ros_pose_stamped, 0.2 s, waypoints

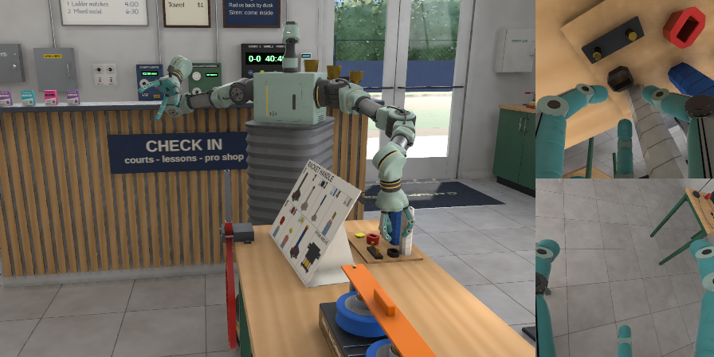R 391 -409 441, 81 7 -59, 3 -100 -7, 142, tips 0 -82 147, 71 41 147, -71 41 147. L 494 532 85, -16 10 -98, -80 -59 8, 43, tips 0 30 146, 25 -15 147, -25 -14 146. Base. Camera 1853 718 598, -88 -40 -25, -41 91 -1
right_pose: {position: {x: 0.3908, y: -0.4087, z: 0.4410}, orientation: {x: -0.891, y: 0.002, z: -0.452, w: 0.041}}
right_gripper: {position: 0.1421}
right_thumb: {thumb_x: 0.0000, thumb_y: -0.0818, thumb_z: 0.1467}
right_index: {index_x: 0.0707, index_y: 0.0408, index_z: 0.1467}
right_middle: {middle_x: -0.0707, middle_y: 0.0408, middle_z: 0.1467}
left_pose: {position: {x: 0.4942, y: 0.5321, z: 0.0849}, orientation: {x: -0.886, y: 0.453, z: 0.095, w: 0.005}}
left_gripper: {position: 0.0429}
left_thumb: {thumb_x: 0.0000, thumb_y: 0.0299, thumb_z: 0.1463}
left_index: {index_x: 0.0254, index_y: -0.0146, index_z: 0.1465}
left_middle: {middle_x: -0.0254, middle_y: -0.0145, middle_z: 0.1465}
base: {forward: 0.0000, left: 0.0000, turn_left: 0.000}

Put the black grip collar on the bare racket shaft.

right_pose: {position: {x: 0.3907, y: -0.4084, z: 0.4411}, orientation: {x: -0.891, y: 0.002, z: -0.453, w: 0.041}}
left_pose: {position: {x: 0.4928, y: 0.5334, z: 0.0494}, orientation: {x: -0.887, y: 0.453, z: 0.093, w: 0.008}}
left_gripper: {position: 0.0434}
left_thumb: {thumb_x: 0.0000, thumb_y: 0.0301, thumb_z: 0.1463}
left_index: {index_x: 0.0253, index_y: -0.0143, index_z: 0.1462}
left_middle: {middle_x: -0.0253, middle_y: -0.0144, middle_z: 0.1462}
base: {forward: 0.0001, left: 0.0000, turn_left: 0.000}
